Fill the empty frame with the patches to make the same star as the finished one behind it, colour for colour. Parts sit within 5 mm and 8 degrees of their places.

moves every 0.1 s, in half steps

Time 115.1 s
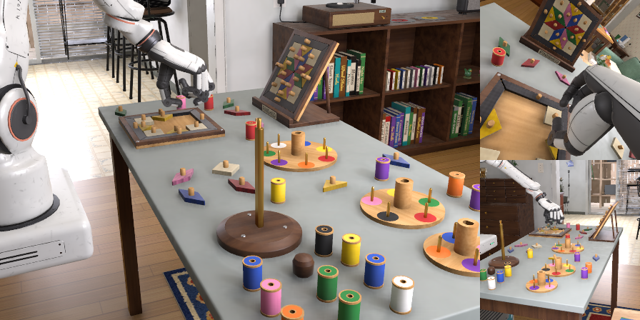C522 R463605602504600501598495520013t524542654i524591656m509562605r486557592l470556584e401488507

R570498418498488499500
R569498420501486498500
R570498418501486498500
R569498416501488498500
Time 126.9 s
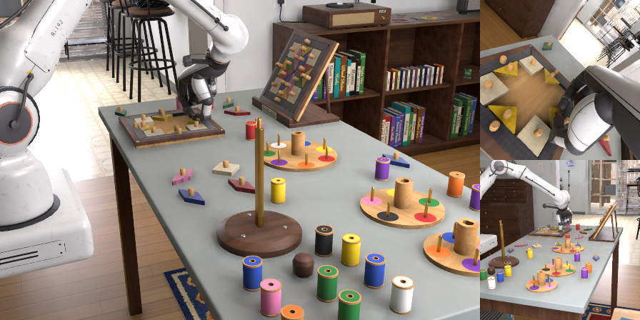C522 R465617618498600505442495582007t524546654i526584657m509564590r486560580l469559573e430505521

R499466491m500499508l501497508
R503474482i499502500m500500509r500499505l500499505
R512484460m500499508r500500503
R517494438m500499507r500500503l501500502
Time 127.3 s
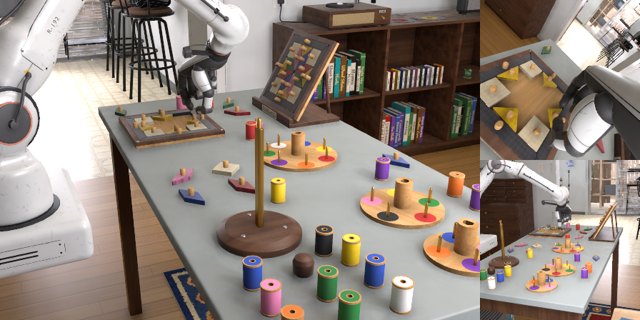C522 R466612615498600505442495582014t524542654i525591657m509562600r486557588l469556580e429502517

R523496417499498502500m500500503l501500502
R526498405m500500502r500500503l501500502
R528498399r500500503l500500503
R526498398497498501500
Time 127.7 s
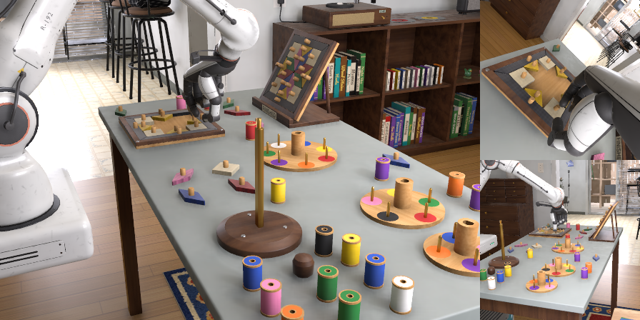C522 R472611594497600505442494581013t524542654i524591657m509562605r486557592l470556583e429497508

R526498398
R528500399497498501500l501499501
R529500397498498499500
R528500399
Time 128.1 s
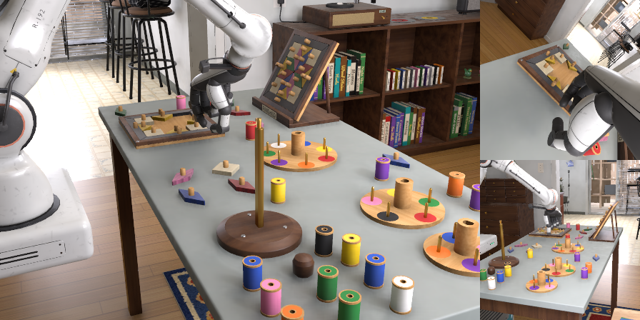C522 R478611573498600506441494580013t524542654i524591657m509561605r486557594l470555585e429494499

R526498398496498500500
R527498397
R529498397497496501500
R529500404
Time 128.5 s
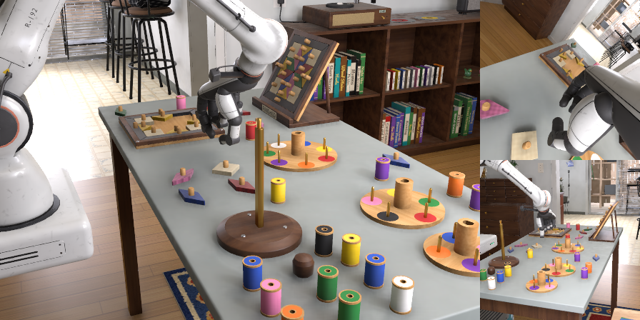C522 R484611551498600505440494579013t524542654i524591657m509561605r486557594l470555585e430492491

R523504417
R517506431
R512512455
R505516476
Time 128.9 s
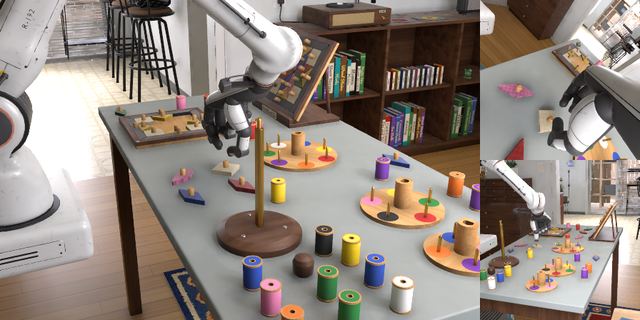C522 R488613537497600505439494579013t524542654i524591657m509561605r486557594l470555585e432492487

R501510492
R499502497
hold
hold
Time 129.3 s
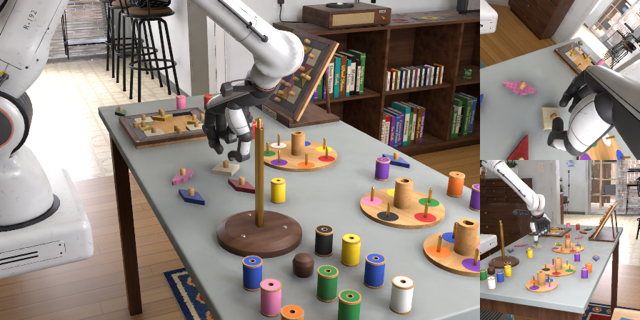C522 R489614536497600504439495579013t524542654i524591657m509561605r486557594l470555585e433493487

R500508500t500505500i500495500
R500518500500498500500
R498524499i501495500
R498520499t500502501i501495500
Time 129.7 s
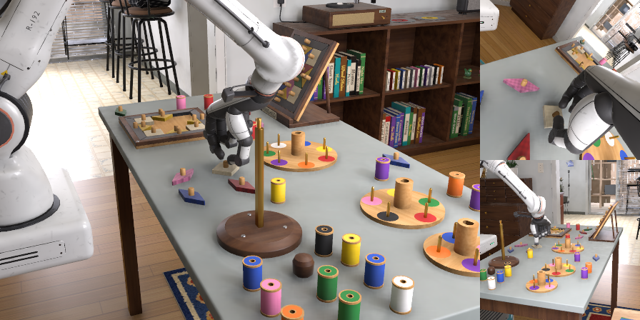C522 R489618536497600504438495579007t524546654i525587657m509561605r486557594l470555585e435494487

R498514499i501495500
R498508499t500502500i500495500
Rt500504500i500495500
Rt500504500i500495500
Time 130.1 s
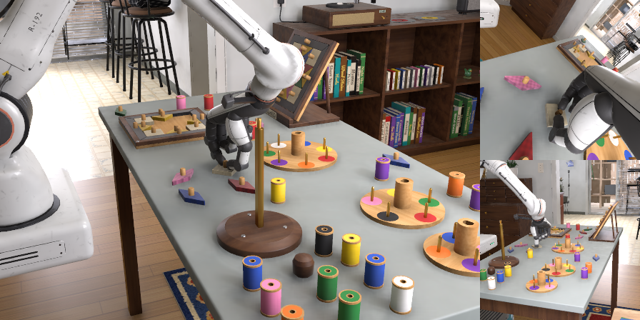C522 R489620536497600504438495579002t524548655i526581657m509561606r486557594l470555585e436495488

Rt500504500i501494500
Rt500500499i500498499
Rt501502498i501497498m500500498r500500498l500501498
Rt501505497i501495496m500499495r500500496l501500496
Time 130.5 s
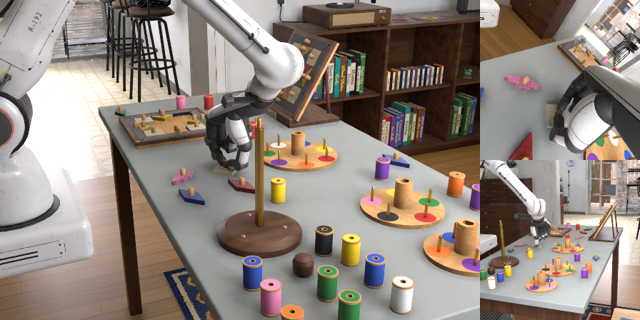C522 R489620536497600504438495579000t524549655i526579657m509562605r486557594l470555584e436495488

Rt501506497r500500496l501501496
Rt501507497i501494497m500500495r500500496l501501496
R498488499m500500495r500500496l501501496
R497470501r500500496
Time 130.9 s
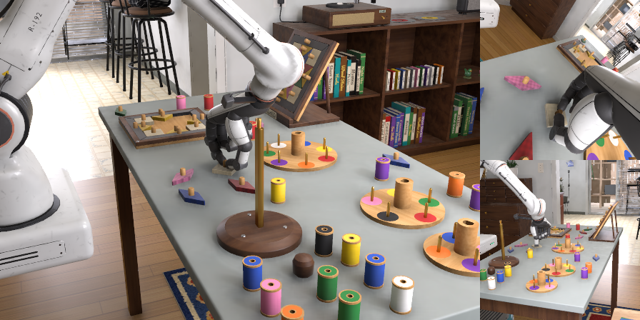C522 R489619536497600504438495579000t525550654i526578656m509561599r486557588l470557579e436494488

R495454513501504498500t500506498m500500496r500501496l500501497
R486444533500510500500m500500496r499501496l500501497
R479452556500514500500
R474474574500518500500t501506498m500500496r499501496l500501497
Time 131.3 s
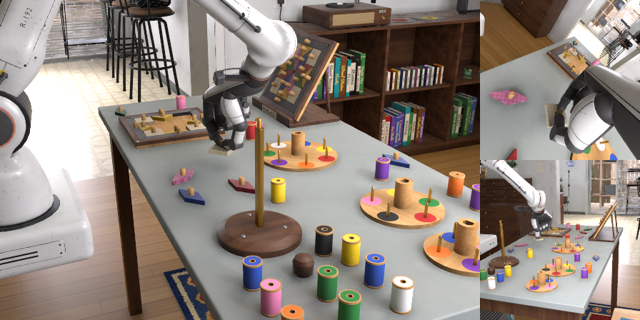C522 R486609543498600504444495582000t524550654i526579656m509561594r486558584l470558575e428490488

R469492587500522500500
R466498594500524500500m500501497l500501498
R464498600503526499500m500502498r500502498
R464500600503526499500
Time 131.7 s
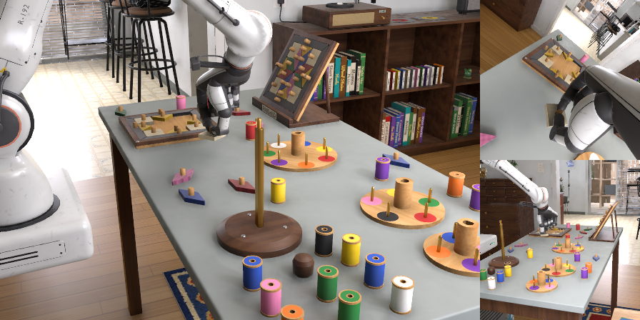C522 R480608563498600503459496591000t524551654i526579656m509562590r486559581l469559573e423489492

R464498598503526497500
R467498597505526498500
R464498598505526498500
R464500600503526499500
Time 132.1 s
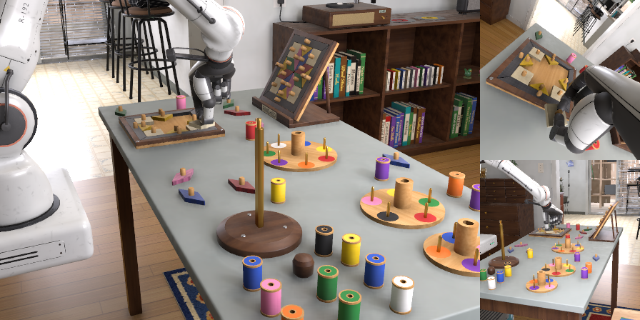C522 R472608585499600503477496597000t524551654i526579656m509563589r486560580l469559573e418488497

R464498600503526499500
R465498600505526498500
R466498599505526498500
R464498598503526497500
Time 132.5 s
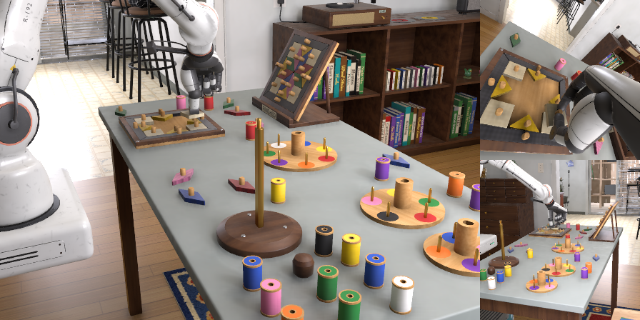C522 R465608606499600504496496600000t524551654i526579656m509563589r486560580l469559573e415490504

R466496594503524497500
R469496587503522497500
R476502570503518497500
R483508552505514498500
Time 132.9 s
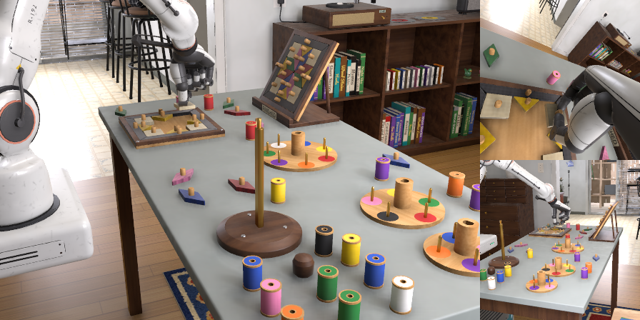C522 R458609625501600504512496599000t524551654i526579656m509563589r486560580l469559573e413492512

R491516529504508500500
R495520511
R497518501
R499508497
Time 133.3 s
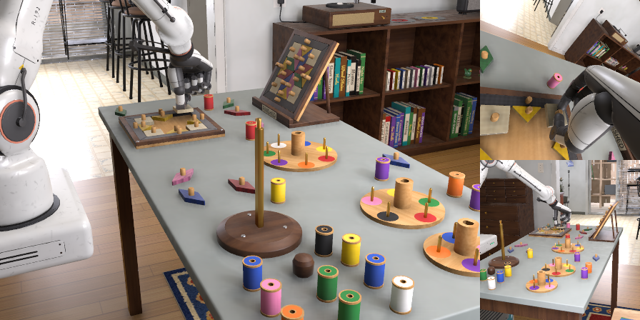C522 R457613629501600505516495599000t524551654i526579656m509563589r486560580l469559573e414494516

hold
hold
R501500498
R502504496500502500500
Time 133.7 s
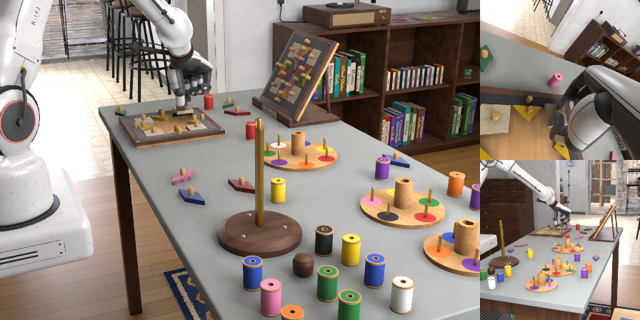C522 R457613629501600505516495599000t524551654i526579656m509563589r486560580l469559573e414494516

R502508496
R499510497
R501510498
R499508497
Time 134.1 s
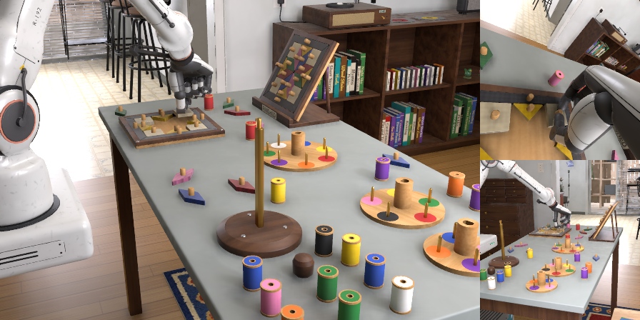C522 R457616629501600505517495598000t524551654i526579656m509563589r486560580l469559573e414495517

R501506498
R500506500500500500500
R500508500
R500506500
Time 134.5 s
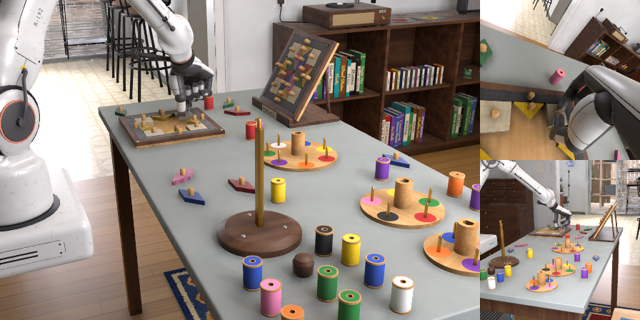C522 R457618629501600505517495598000t524551654i526579656m509563589r486560580l469559573e415496518

R499504497
R499500497
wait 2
Rt500503499i500497499
R499498497t500500501i500499500
Rt500499500i500501500
R499498497t500498500i500502500
R499498497t500497499i500502499
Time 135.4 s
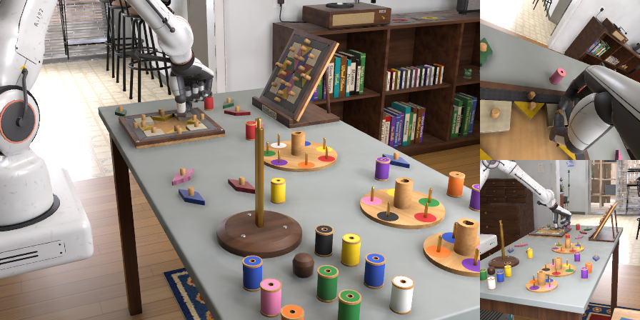C522 R457618629501600505517495598001t524549655i526580657m509563589r486560580l469559573e415496518

R499494497t500497500i500503500
R501478498t500490502i499511500m500499506r500500504l500499502
R500462500t500494500m500499508r500498505l501497508
R504454502t500497500i499507500m499501510r500496507l500499506
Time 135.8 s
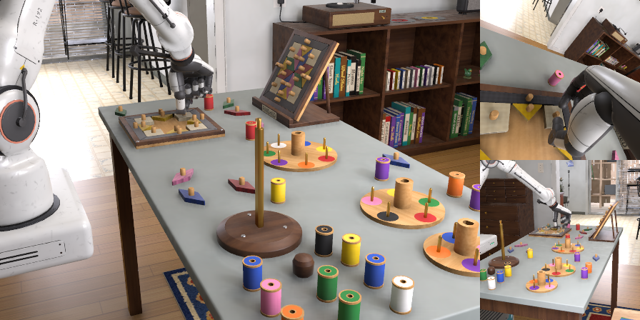C522 R458614629501600505517495598013t524541656i525590657m509562594r486559583l469558575e414495516

R506456507m499500509r500498508l500499503
R521470524500502500500m500500507l500500502
R535486540500504500500m500500503r500501505l501500502
R551498560500506500500m500500503r500500503l501500502
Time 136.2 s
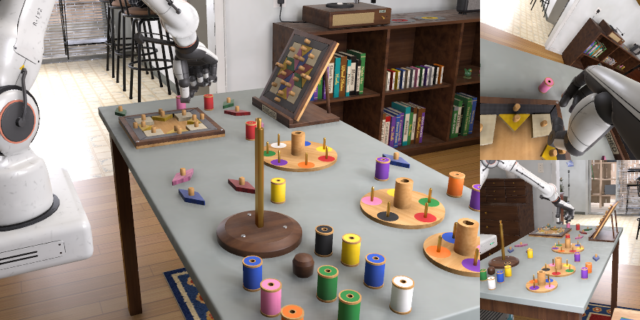C522 R462608635501600505518495598013t524542655i525591657m509562604r486557591l469557580e415496518

R559498572500508500500r500500503l501500502
R565498578503508499500l500500502
R566496581503508499500l500500502
R564496580503508499500l500499502
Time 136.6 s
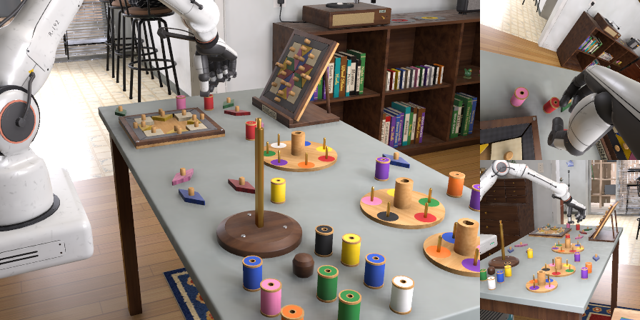C522 R476608651500600504524496597013t524542655i525591657m509562605r486557594l469557583e424509531

R560498574503506497500
R552510562503506497500
R539520548l501500501
R523524529l501500501
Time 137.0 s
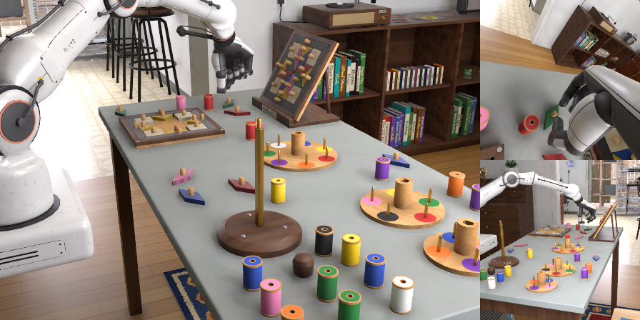C522 R487611665501600503527497596013t524542655i525591657m509562605r486557594l469556584e431527542

R510520513503502497500
R503510503
hold
hold
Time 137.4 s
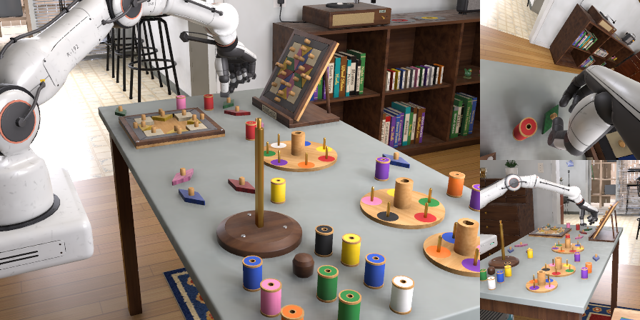C522 R488614667502600504528495596013t524542655i525591657m509562605r486557594l470556585e431530543

hold
R496508498t500503500i500497500
R496518498t500505500i500495500
R499524497i500495500
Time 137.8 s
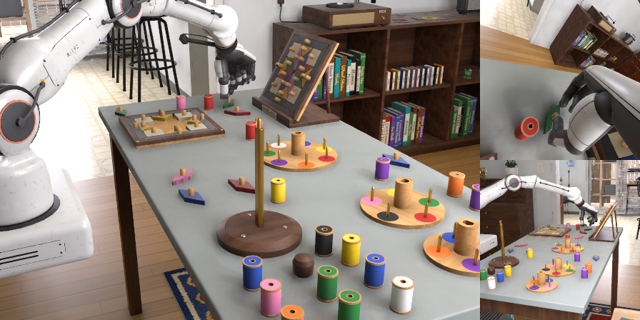C522 R488616667502600505528495596010t524545655i525589657m509562605r486557594l470556585e431530543

R501518498t500503500i500495500
R499512497t500502500i500495500
R499506497t500502500i501495500
Rt500503500i501494500
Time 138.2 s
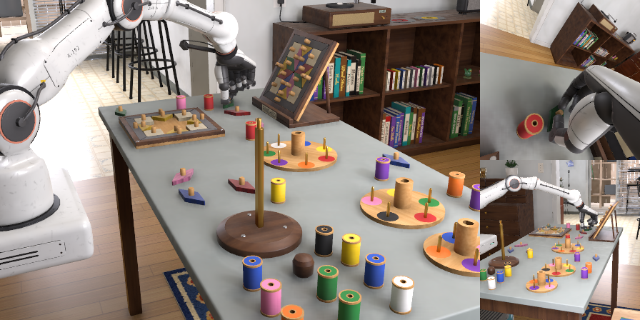C522 R488620667502600505528495596003t524548655i525584657m509562605r486557594l470556585e432531544

Rt500503500i501494500
Rt500504500i500494500
Rt500500499i500499499
Rt500502498i500498498m500500499r500500499l500500499
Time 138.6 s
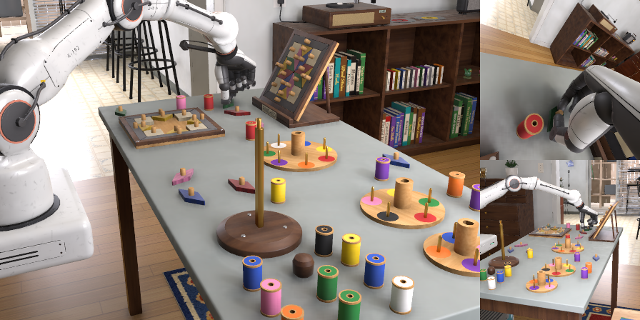C522 R488620667502600505528495596000t524550655i526580658m509562605r486557594l470556585e432531544

Rt501504497i501496497m500500495r500500496l500500496
R499494497t501506497i501494497l501500496
R499476497t501505498m500500495r500500496l501501496
R499454497t501506498m500500496r500500496l501501496
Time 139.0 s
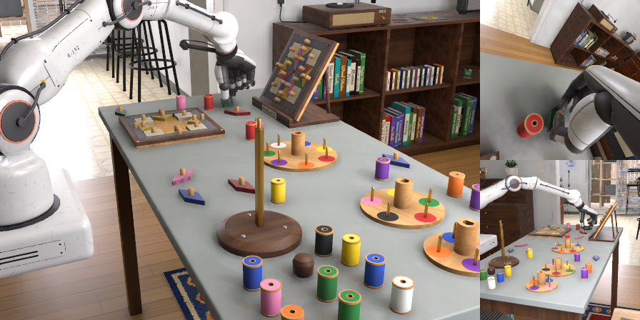C522 R488619667502600505528495596000t524550654i526579656m509562600r486557590l470556581e431531544

R499434497m500500496r500500496
R494430493500498500500m500500496r500501496l500501497
R482448480500494500500m500500496r500501496l500501497
R468472461500490500500m500500496r500501496l500501497
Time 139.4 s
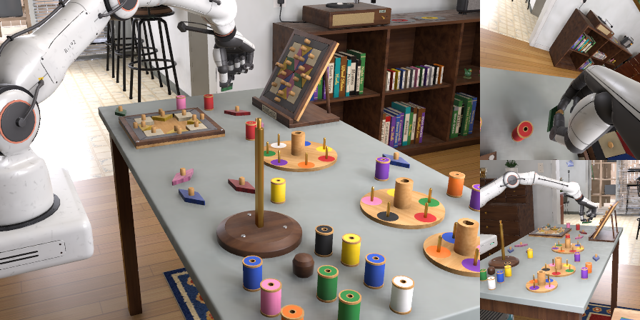C522 R487606665502600505526494596000t524551654i526579656m509562595r486558585l470558576e430524541

R451488441500486500500m500500496r499501496l500501497
R438494425499482502500m500500496r499501497l500501497
R428498417499478502500
R425500413499476502500m500502498r500502498
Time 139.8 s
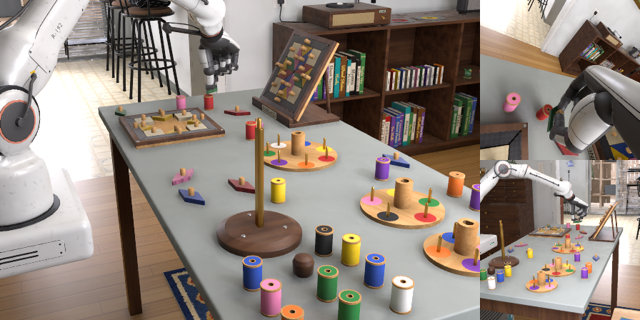C522 R474605651502600506514494599000t524551654i526579656m509562590r486558581l469559573e423508529

R425500413499478502500
R426498411497478503500
R428500417497478503500i501494498r499502499
R433506421497478503500
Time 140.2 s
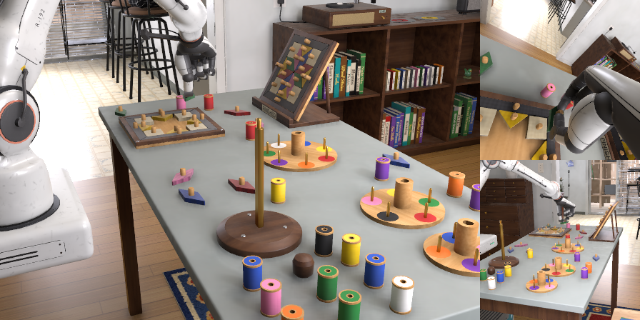C522 R459605633502600507498493600000t524551654i526579656m509564589r486560580l469559572e416495516

R445522434497482503500
R458534450497486503500
R473536472498492504500
R488528487498496504500
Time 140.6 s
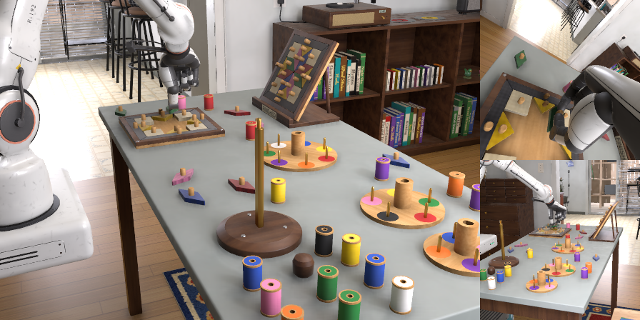C522 R449611622501600506488494599000t524551654i526579657m509564589r485561580l469559572e413492511

R498516495
hold
hold
hold
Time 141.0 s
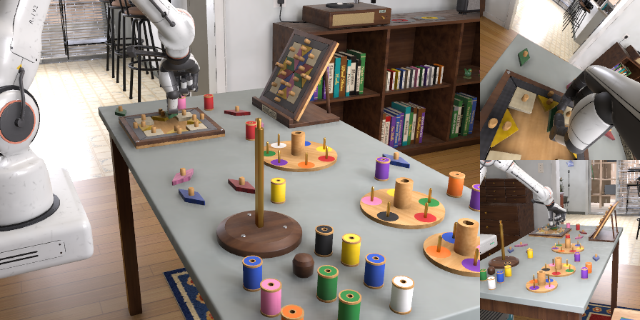C522 R449613622500600505487495599000t524551654i526579657m509564589r485561580l469559572e414493512

R499500497
R498504499501500498500
R498508499
R498508499
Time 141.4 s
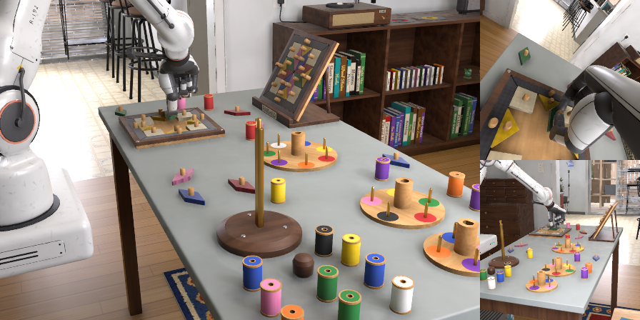C522 R449615622500600505487495599000t524551654i526579657m509564589r485561580l469559572e414493513

R499508497
R499508497
R501508498
R499508502
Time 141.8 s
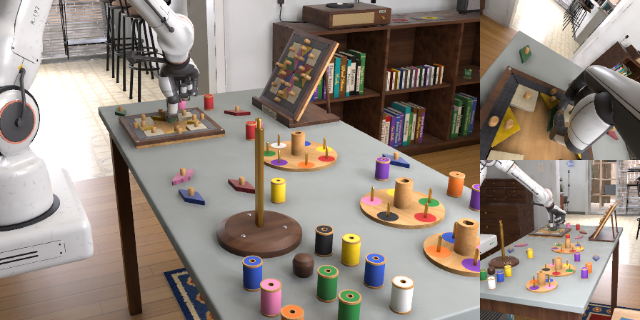C522 R449617622500600505487495599000t524551654i526579657m509564589r485561580l469559572e414494514

R499506502
R498506499
hold
R499500497
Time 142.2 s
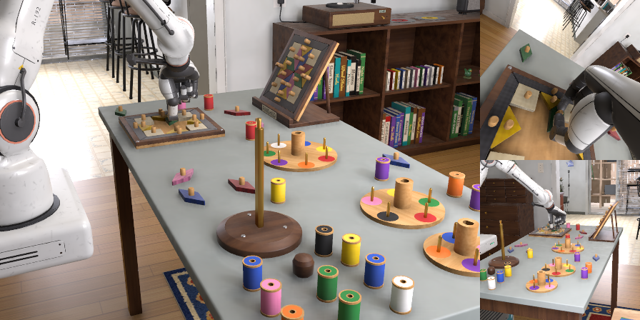C522 R449618622500600505487495599000t524551654i526578657m509564589r485561580l469559572e415494515

hold
hold
Rt500503499i501497498
Rt501500500i500499500
R499496497t500499500i500501500
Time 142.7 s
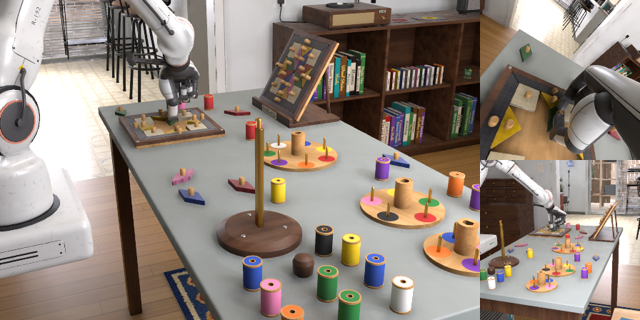C522 R449618622500600505487495599001t525550655i526579657m509564589r485561580l469559572e415494515

Rt500498500i500502500
Rt500498500i500503500
R501494498t500497500i500503500
R501482498t500492500i499510500m500498506r500497504l500500503
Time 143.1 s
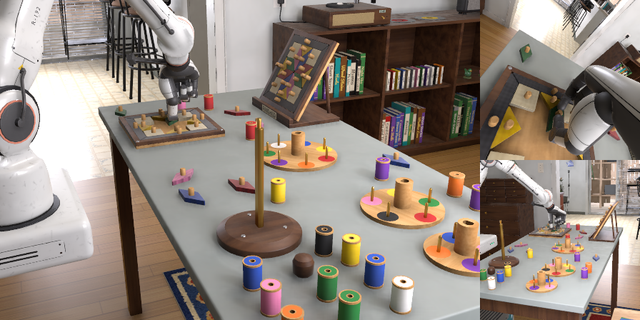C522 R449617622500600505487495599005t525547655i526582657m509564589r485561580l469559572e415494515

R501470498t500494500m500499508r501496505l500498504
R505466498t500497500m500500508r500497509l501497509
R515474495i499502500m500500509r500499506
R538484492m500499507l501500505
